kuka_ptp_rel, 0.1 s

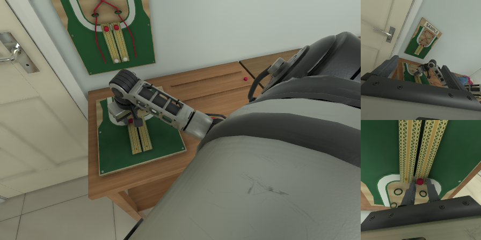R joints 17 18 -12 96 15 -93 22, 484 -260 836, 28 -5 -96, 15 99 -1, 28. L joints 6 39 -6 138 -104 43 0, 398 93 1147, 55 -83 -7, -78 -54 32, 110. Torso joints 476. Base. Head -52 52. Camera 86 -59 1342, 38 -48 -79, -78 -62 0

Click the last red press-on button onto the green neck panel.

R: PTP_REL {A1 0.18, A2 0.15, A3 0.17, A4 0.73, A5 0.20, A6 -0.87, A7 0.03}
L: PTP_REL {A1 -0.05, A2 0.02, A3 0.06, A4 0.02, A5 0.05, A6 -0.01, A7 -0.03}
